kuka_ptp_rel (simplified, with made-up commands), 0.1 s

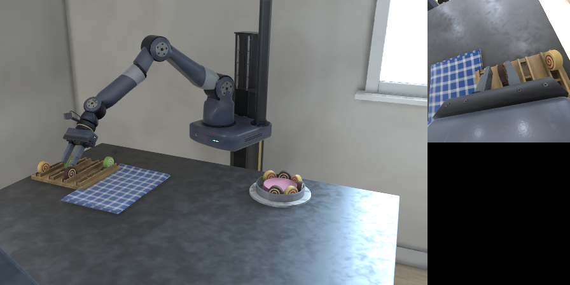R joints 12 64 59 56 26 106, 781 -70 829, 68 23 -69, 31 -95 -1, 32. Torso joints 448. Base. Camera 1459 1218 1376, -71 -63 -33, -67 74 1

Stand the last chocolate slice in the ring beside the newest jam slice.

PTP_REL {A1 0.02, A2 0.09, A3 -0.14, A4 -0.08, A5 0.05, A6 0.07}
